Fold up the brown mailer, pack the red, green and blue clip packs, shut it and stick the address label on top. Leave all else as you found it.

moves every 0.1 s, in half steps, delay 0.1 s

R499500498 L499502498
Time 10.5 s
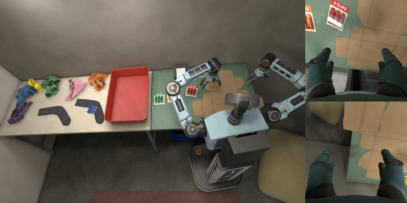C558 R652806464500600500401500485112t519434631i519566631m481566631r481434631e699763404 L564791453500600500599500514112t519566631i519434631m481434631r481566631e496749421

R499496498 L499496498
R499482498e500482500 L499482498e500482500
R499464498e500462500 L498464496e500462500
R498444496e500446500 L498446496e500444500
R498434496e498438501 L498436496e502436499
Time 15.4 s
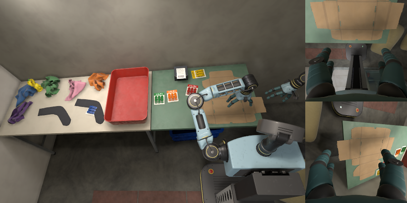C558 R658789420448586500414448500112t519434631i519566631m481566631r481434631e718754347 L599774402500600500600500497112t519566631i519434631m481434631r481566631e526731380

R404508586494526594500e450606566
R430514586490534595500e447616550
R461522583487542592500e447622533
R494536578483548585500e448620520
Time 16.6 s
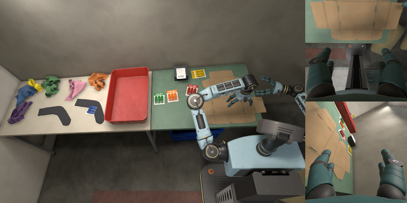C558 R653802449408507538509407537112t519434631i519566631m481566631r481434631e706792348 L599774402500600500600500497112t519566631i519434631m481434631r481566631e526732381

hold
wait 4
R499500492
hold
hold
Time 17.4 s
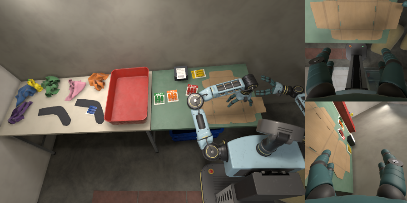C558 R653802449408506539509408537112t519434631i519566631m481566631r481434631e707792347 L599774402500600500600500497112t519566631i519434631m481434631r481566631e526732381

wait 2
L500502496
L507502491498504494500e508502503
R498500494 L516502480494508490500e507498501
L530502468489514479500e502494499
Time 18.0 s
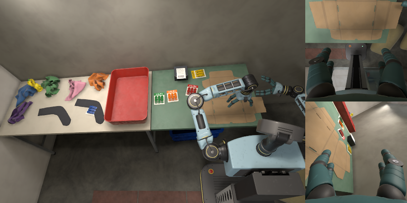C558 R653802449408506539509408537112t519434631i519566631m481566631r481434631e707792347 L600774401502600499600498496112t519566631i519434631m481434631r481566631e526731380

L544500456483518470500e498492496
L559494445480522458500e495488493
L572486433476524447500e492486490
L584472426473522435500e486482488
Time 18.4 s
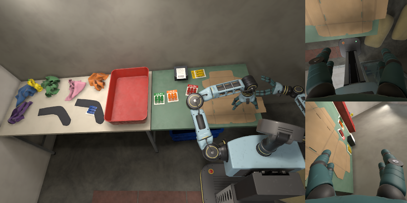C558 R653802449408506539509408537112t519434631i519566631m481566631r481434631e706792347 L609774393520597488597479486112t519566631i519434631m481434631r481566631e524728378

L593456427473516425500e483480485
L599436437473506416500e480476482
L601416456477494408500e478476479
L595398489481476404500e475476476
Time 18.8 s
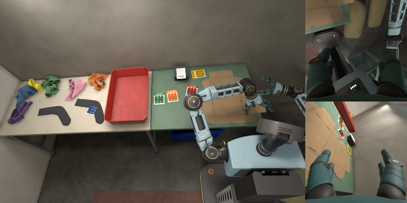C558 R653802449408506539509408537112t519434631i519566631m481566631r481434631e706792347 L626765383556578472578439486112t519566631i519434631m481434631r481566631e520722374

L580388530488456403500e471476471
L555384579494432407500e468478470
L519396629501410419500e465480469
L471420670504388438500e467480468
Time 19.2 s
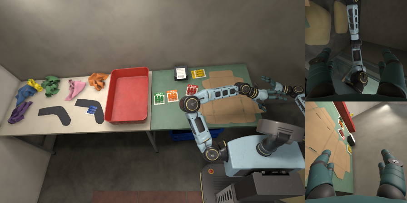C558 R653802449408506539509408537112t519434631i519566631m481566631r481434631e706792347 L638746392592538491539408507112t519566631i519434631m481434631r481566631e515716368

L426458691505372461500e474482470
L392502688498364484500e489484479
L383542661480364500500e513492499
L404568629451368492500e544508534
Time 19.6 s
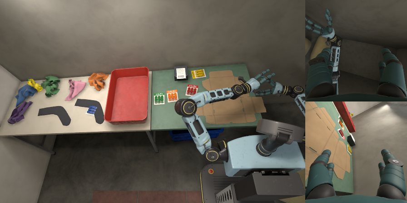C558 R653802449408506539509408537112t519434631i519566631m481566631r481434631e706792347 L623743426576524560508404528112t519566631i519434631m481434631r481566631e511713362

L446584598419370462500e577536570
L488594570400372427500e599570597
L511602543394372401500e607600605
L513614516396370396500e604622598
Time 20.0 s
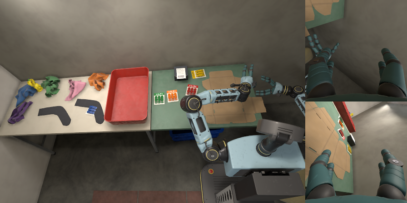C558 R653802449408506539509408537112t519434631i519566631m481566631r481434631e706792347 L619758439537544582446439557112t519566631i519434631m481434631r481566631e522720373

L493632499397370409500e589638582
L460652488395378435500e563642563
L425670481395398466500e534638544
L402676474393422488500e507628527
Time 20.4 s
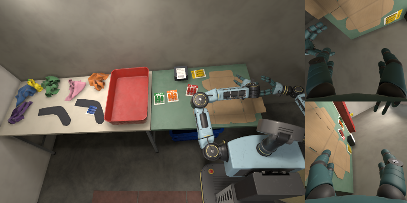C558 R653802449408506539509408537112t519434631i519566631m481566631r481434631e707792347 L615778438512574566405489529112t519566631i519434631m481434631r481566631e532740384

L394666464398446499500e494616516
L403644454408464502500e488598507
L419616451420478501500e490580502
L438588455437486500500e495566498
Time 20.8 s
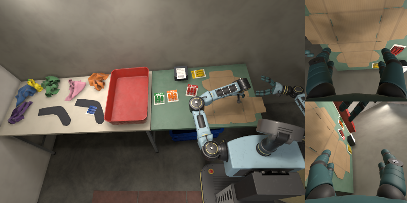C558 R653802449408506539509408537112t519434631i519566631m481566631r481434631e707793347 L598805430500599516400499506112t519566631i519434631m481434631r481566631e529756386

L457560464456492499500e504546500
L475534476474494500500
L488518486
hold
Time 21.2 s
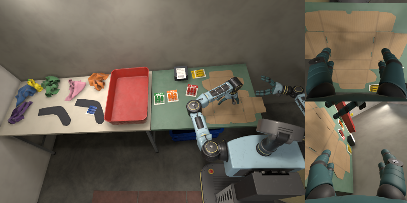C558 R653802449408506539509408537112t519434631i519566631m481566631r481434631e707792347 L594811426500600500400500502112t519566631i519434631m481434631r481566631e527762385

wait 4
L498500494
hold
hold
hold
